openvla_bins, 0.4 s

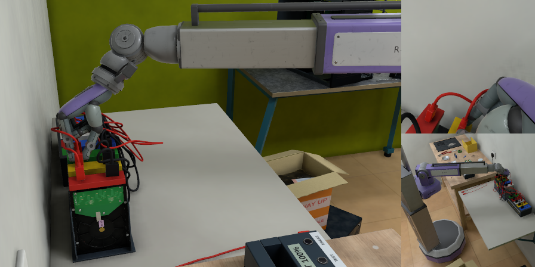R -225 38 879, 8 99 10, -96 10 -26, 0, tips 17 43 121, 16 66 123, 7 33 70, -8 29 64, -17 31 56. Base. Camera 604, 2 -90 -43

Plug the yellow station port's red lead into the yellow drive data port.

129 130 129 128 128 128 0 128 128 128 128 128 128 128 128 128 128 128 128 128 128 128 128 128 128
